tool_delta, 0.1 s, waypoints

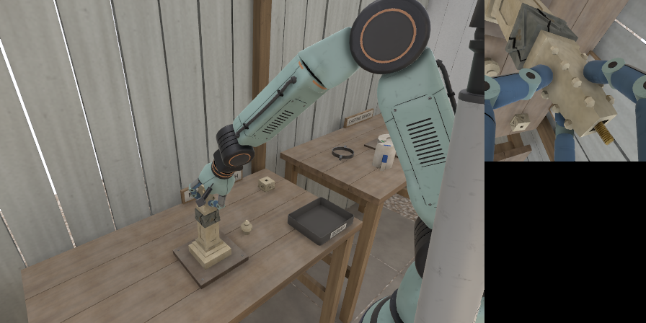R -101 474 689, -34 83 44, -52 -55 65, 32, tips 0 -21 146, 23 13 147, -21 11 146. Base. Camera 720, 0 46 89, 100 0 0

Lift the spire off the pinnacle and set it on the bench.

R500502496500500500483t500513494i479489489m518491491 B500500500
